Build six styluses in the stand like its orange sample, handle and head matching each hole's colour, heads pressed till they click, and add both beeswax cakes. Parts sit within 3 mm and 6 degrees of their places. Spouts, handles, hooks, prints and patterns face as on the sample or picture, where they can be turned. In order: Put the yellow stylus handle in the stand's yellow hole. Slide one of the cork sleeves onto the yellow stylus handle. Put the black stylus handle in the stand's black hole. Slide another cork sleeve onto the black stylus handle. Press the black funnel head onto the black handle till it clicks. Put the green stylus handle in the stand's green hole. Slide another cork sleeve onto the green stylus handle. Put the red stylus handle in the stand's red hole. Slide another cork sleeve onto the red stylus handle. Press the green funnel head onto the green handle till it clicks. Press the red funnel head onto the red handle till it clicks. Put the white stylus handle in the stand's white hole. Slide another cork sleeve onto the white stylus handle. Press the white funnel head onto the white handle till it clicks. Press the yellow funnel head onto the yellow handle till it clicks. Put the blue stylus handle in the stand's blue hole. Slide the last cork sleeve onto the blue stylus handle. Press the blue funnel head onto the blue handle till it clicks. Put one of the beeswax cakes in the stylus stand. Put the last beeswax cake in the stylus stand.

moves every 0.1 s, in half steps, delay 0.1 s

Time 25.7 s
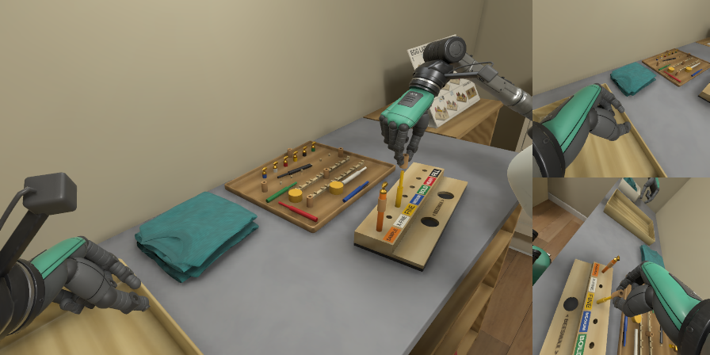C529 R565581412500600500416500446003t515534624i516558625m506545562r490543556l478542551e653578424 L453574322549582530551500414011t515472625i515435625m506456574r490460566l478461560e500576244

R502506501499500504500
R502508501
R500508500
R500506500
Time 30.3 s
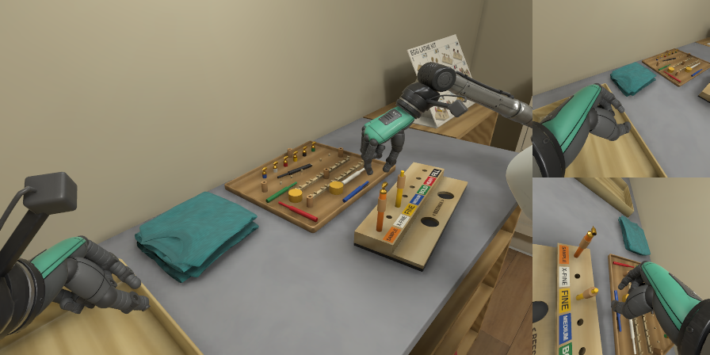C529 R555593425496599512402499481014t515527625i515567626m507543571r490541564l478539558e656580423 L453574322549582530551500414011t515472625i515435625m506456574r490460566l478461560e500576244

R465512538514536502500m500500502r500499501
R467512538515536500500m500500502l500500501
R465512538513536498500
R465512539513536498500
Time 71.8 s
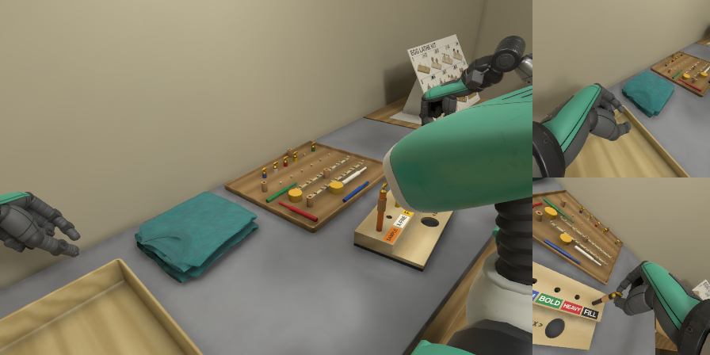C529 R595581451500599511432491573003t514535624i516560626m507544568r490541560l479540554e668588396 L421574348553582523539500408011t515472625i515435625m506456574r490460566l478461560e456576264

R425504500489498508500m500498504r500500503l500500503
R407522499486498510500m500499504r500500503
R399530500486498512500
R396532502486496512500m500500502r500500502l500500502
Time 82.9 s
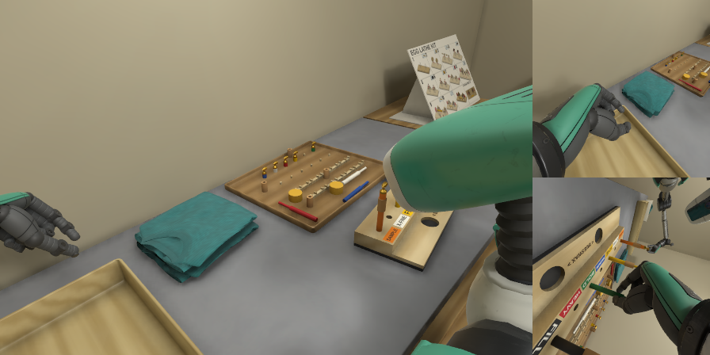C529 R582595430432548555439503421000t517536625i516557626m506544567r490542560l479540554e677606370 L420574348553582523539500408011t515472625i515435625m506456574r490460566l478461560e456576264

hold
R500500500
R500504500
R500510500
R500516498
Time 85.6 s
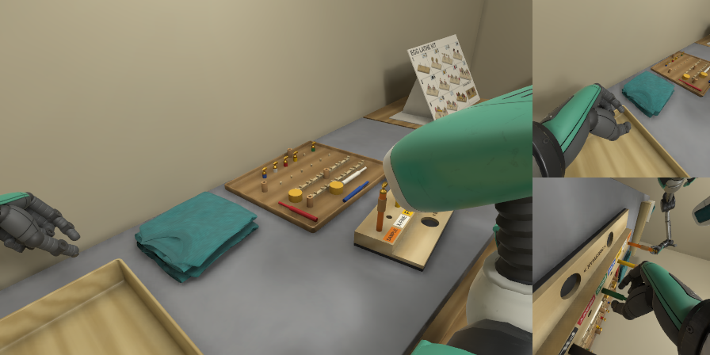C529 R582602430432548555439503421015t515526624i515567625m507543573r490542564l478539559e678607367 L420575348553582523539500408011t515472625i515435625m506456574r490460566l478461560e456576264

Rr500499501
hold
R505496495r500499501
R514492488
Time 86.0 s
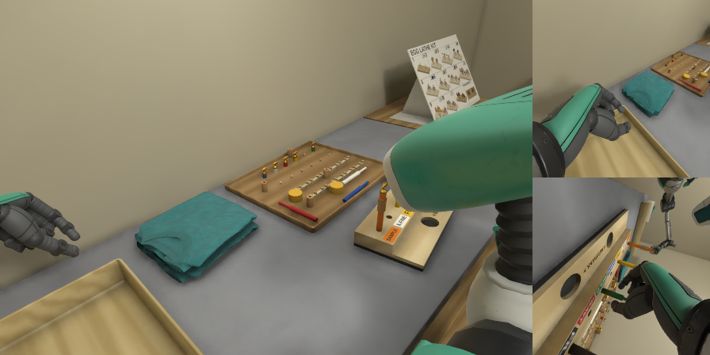C529 R582601429432548555439503421015t515526625i515568625m507543574r490541565l478539559e678607366 L420575348553582523539500408011t515472625i515435625m506456574r490460566l478461560e456576264

R519476485496502497500
R517456484493504491500
R508434489488506484500
R497418495481508479500e494452572
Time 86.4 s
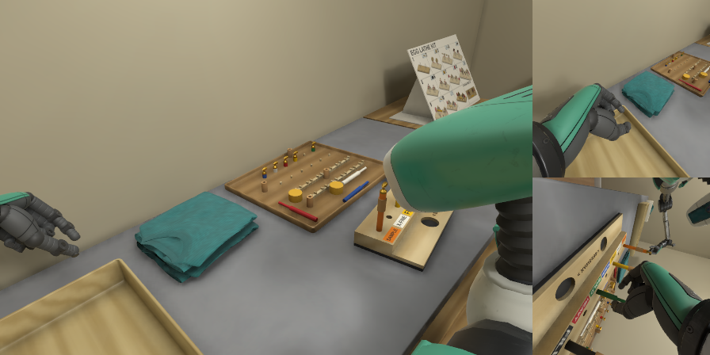C529 R586595426435553554437503422015t515526625i515568625m507543574r490540566l478539559e678604368 L420574348553582523539500408011t515472625i515435625m506456574r490460566l478461560e456576264

R469424501478512476500e482440598
R434452506478512476500
R412482506477512478500
R406510507477512478500
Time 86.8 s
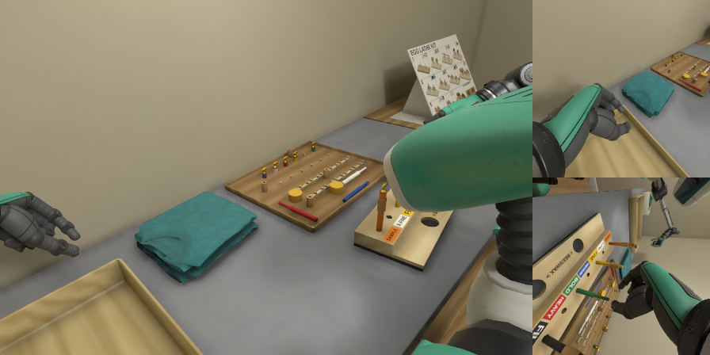C529 R580583426449570550433503426015t515526625i515568625m507543574r490540566l478539559e674594385 L421574348553582523539500408011t515472625i515435625m506456574r490460566l478461560e456576264

R406524507477512478500
R408530507475512478500
R408530507475512480500
R408532507475512480500
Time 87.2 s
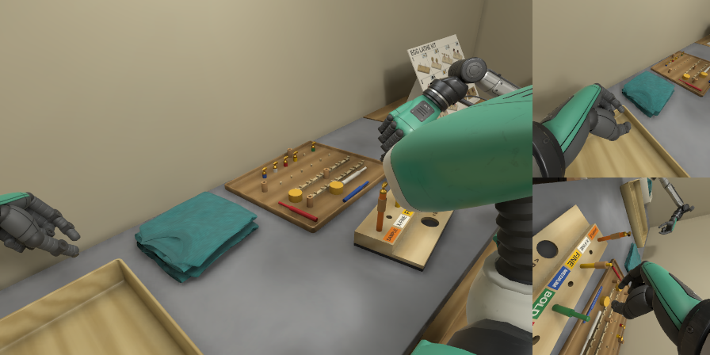C529 R558588428468587537426502433015t515526625i515568625m507543574r490540566l478539559e656582408 L420575348553582522539500408011t515472625i515435625m506456574r490460566l478461560e456576264

R408534507475512480500
R407534509475512480500
R407534509475512482500e404482543
R407534509475510482500e404480533
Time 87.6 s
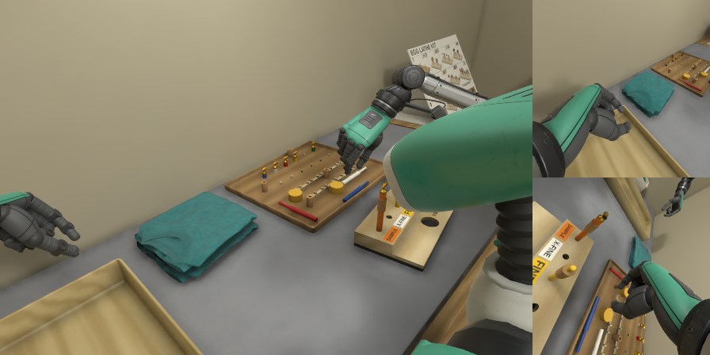C529 R541594429483596523421501438015t515526625i515568625m507543574r490540566l478539559e640579418 L420575348553582522539500408011t515472625i515435625m506456574r490460566l478461560e456576264

R416530509476510484500
R426526508478510486500
R444524507483508489500
R463520506491504494500
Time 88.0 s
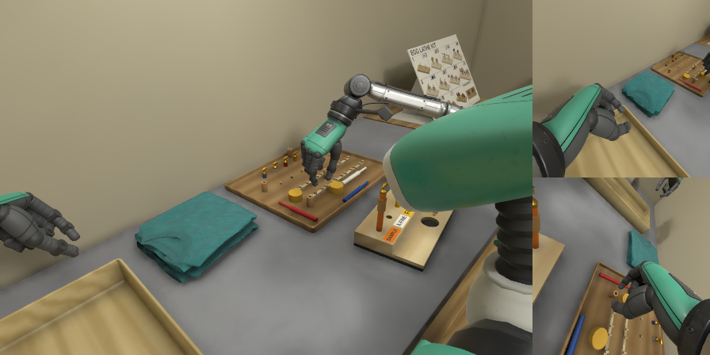C529 R521601430498600503417500445015t515526625i515568625m507543574r490540566l478539559e616577425 L420575348553582523539500408011t515472625i515435625m506456574r490460566l478461560e456576264

R479512503496502499500
R492504501498502500500
hold
hold
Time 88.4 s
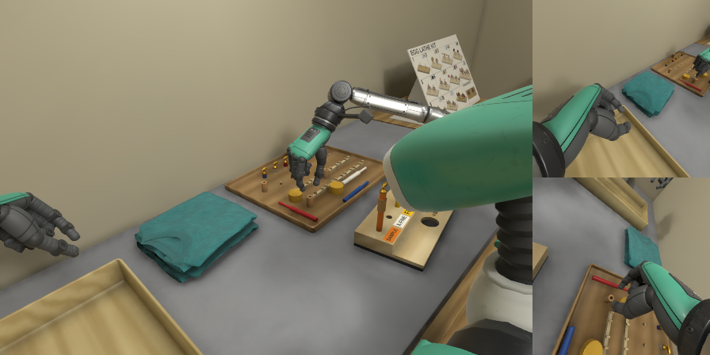C529 R517603430500600500416500446015t515526625i515568625m507543574r490540566l478539559e613577425 L420575348553582523539500408011t515472625i515435625m506456574r490460566l478461560e456576264

R502502500 L500500500
L500502500
R500502500e503488496 L500502500e503492496
Re503478492 L500502500e506480491
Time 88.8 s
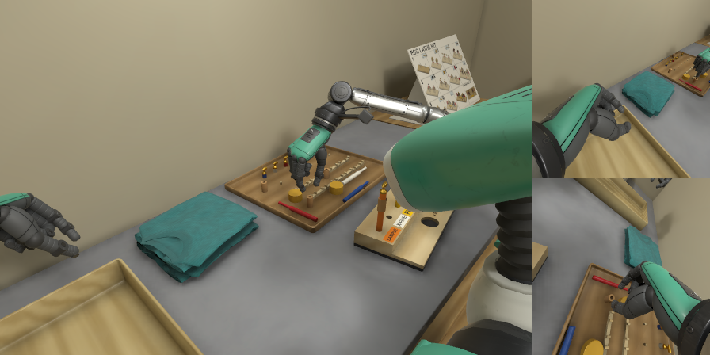C529 R517604430500600500416500446015t515526625i515568625m507543574r490540566l478539559e613576425 L420575348553582522539500408011t515472625i515435625m506456574r490460566l478461560e456576264

R500498500e504472490 Le508472489
Re504472490 Le510472489
R500504500e504468488 Le510468489
Re504466488 Le512464490
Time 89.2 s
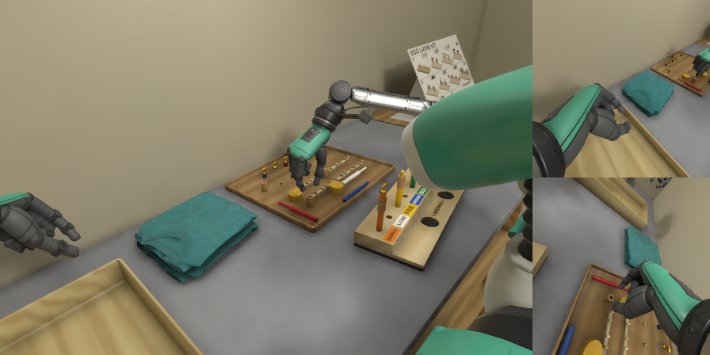C529 R517604430500600500416500446015t515526625i515568625m507543574r490540566l478539559e614570422 L420575348553582523539500408011t515472625i515435625m506456574r490460566l478461560e458569261

Re504466488 Le512462490
R502502500e502468488 L500500500e509464491
Re502470488 Le509468493
R500500500e501474490 L502500500e507474495
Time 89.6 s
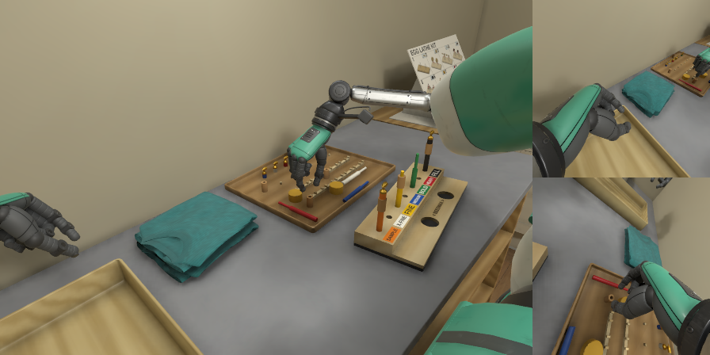C529 R517604430500600500416500446015t515526625i515568625m507543574r490540566l478539559e614564421 L420575348553582523539500408011t515472625i515435625m506456574r490460566l478461560e460563260

R500498498e501480492 L500498500e507480497
Re501486494 L500498498e502486498
R500496500 Le503490496
hold
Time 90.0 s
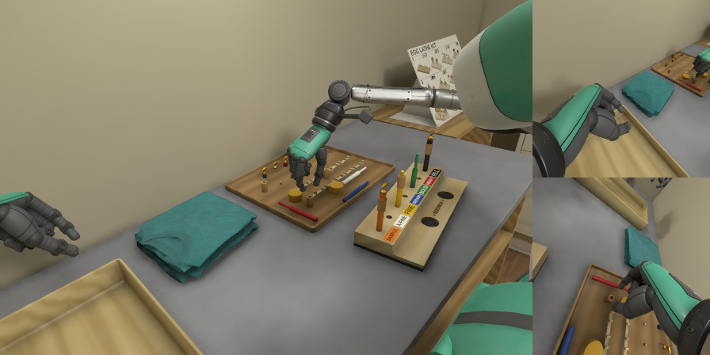C529 R517604430500600500416500446015t515526625i515568625m507543574r490540566l478539559e614559419 L420575348553582522539500408011t515472625i515435625m506456574r490460566l478461560e461558259

R500498500
L500496500
hold
hold
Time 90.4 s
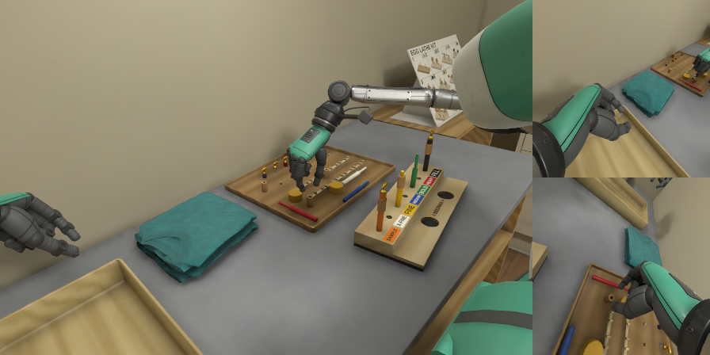C529 R517604430500600500416500446015t515526625i515568625m507543574r490540566l478539559e614559419 L420575348553582522539500408011t515472625i515435625m506456574r490460566l478461560e461558259

R500504500
R500514500
R502514498
R502506498
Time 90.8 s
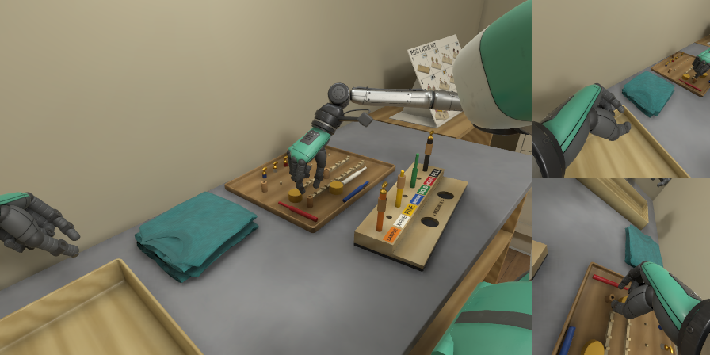C529 R517606430500600500416500446015t515526625i515568625m507543574r490540566l478539559e614560419 L420575348553582522539500408011t515472625i515435625m506456574r490460566l478461560e462558259

R500500500502500502500
R500498500
R502498500500500500500
hold
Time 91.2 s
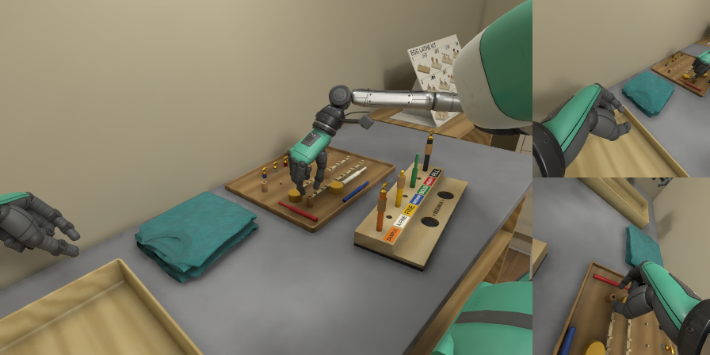C529 R517606430500600500416500446015t515526625i515568625m507543574r490540566l478539559e614560419 L420575348553582522539500408011t515472625i515435625m506456574r490460566l478461560e462558259

hold
R500506500
R500520502
R500528502
R502526500
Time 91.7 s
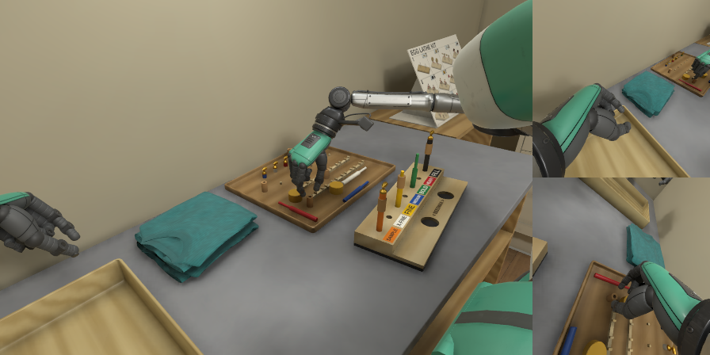C529 R517609430500600500416500446015t515526625i515568625m507543574r490540566l478539559e614562419 L420575348553582522539500408011t515472625i515435625m506456574r490460566l478461560e462558259

R502522500
R500518500
R500510500
hold
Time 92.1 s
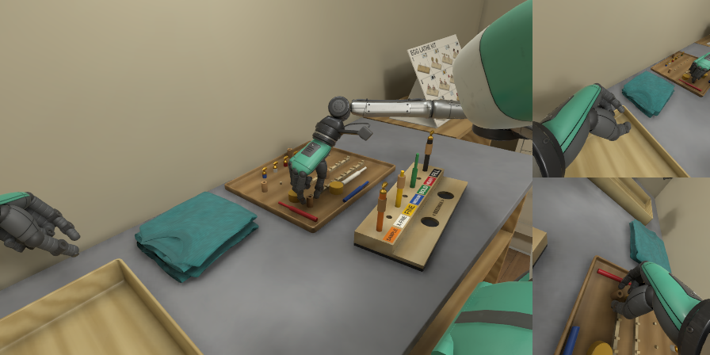C529 R517614431500600500416500446015t515526625i515568625m507543574r490540566l478539559e614564419 L420575348553582522539500408011t515472625i515435625m506456574r490460566l478461560e462558259

hold
Rt500502500
Rt500506500i500495500
hold
Rt500506500i500495500
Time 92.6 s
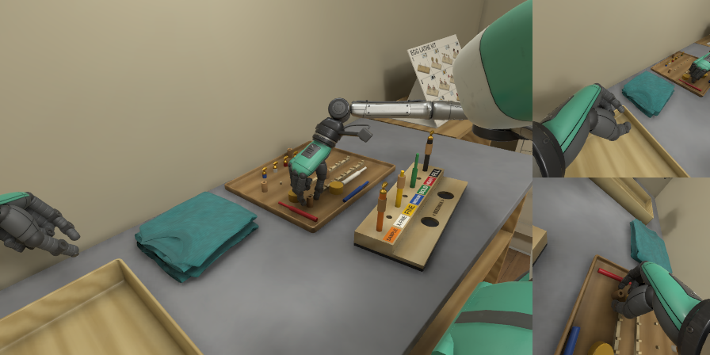C529 R517614431500600500416500446010t515529625i515566625m507543574r490540566l478539559e614564419 L420575348553582522539500408011t515472625i515435625m506456574r490460566l478461560e462558259

Rt500505500i501495500
Rt500505500i501495500
Rt500506500i501495500
R500500498t500505498i500496498
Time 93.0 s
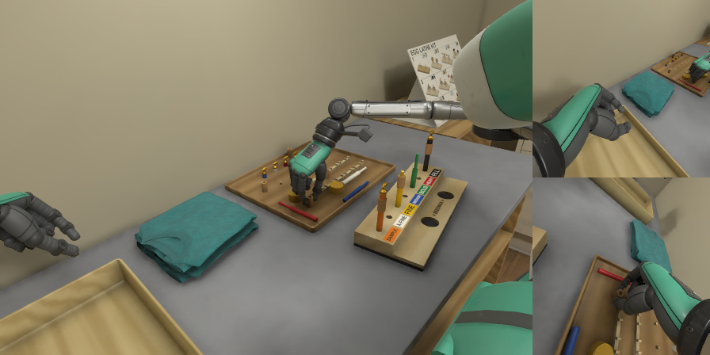C529 R517614431500600500416500446004t515534625i516561626m507543574r490540566l478539559e614564419 L420575348553582522539500408011t515472625i515435625m506456574r490460566l478461560e462558259

Rt501510496i501491496m500500497r500500498l501500498
Rt501514495i502486495r500500497
Rt501513495i502487496m500500497l501500497
R500492500m500500497r500500497
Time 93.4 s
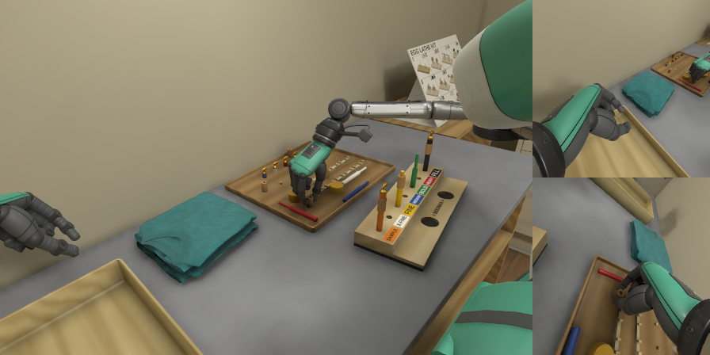C529 R517614430500600500416500446002t515535624i516560625m507544572r490540564l479539558e614564419 L420575348553582522539500408011t515472625i515435625m506456574r490460566l478461560e462558259

R500480500m500500497r500500497l501500497
R508468501m500500497
R522462501498502500500m500500497r500500497l500500498e522480499
R546458500498504500500m500500497l500500498
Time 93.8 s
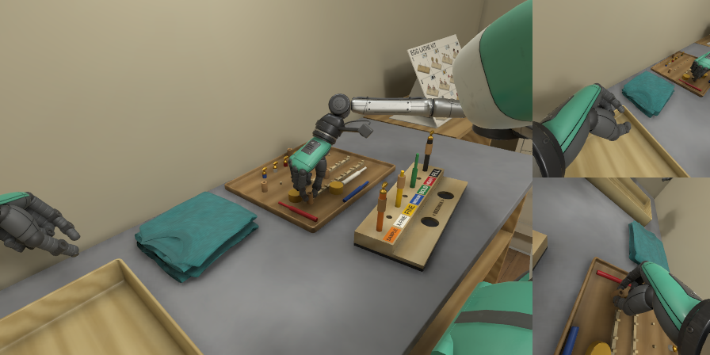C529 R518610431500600500416500446002t516536624i516560625m507544569r490540561l479539555e615563419 L420575348553582522539500408011t515472625i515435625m506456574r490460566l478461560e462558259

R570458502500506500500
R587456502500508500500m500500497r500501498l500501498
R593454503500506500500
R594452503500506500500
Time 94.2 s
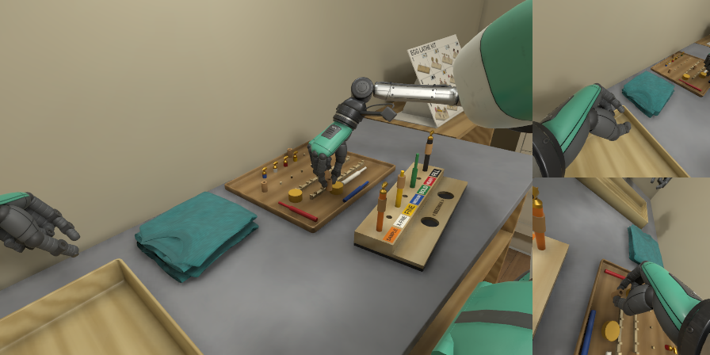C529 R531601431499600500413499450002t516536624i516560625m507544566r490540559l479539553e629559417 L420575348553582522539500408011t515472625i515435625m506456574r490460566l478461560e462557259

R597452501498508500500m500501498r500501499l500501499
R597452501498508500500
R596452503498508500500
R596452503500506500500r499501499l500501499
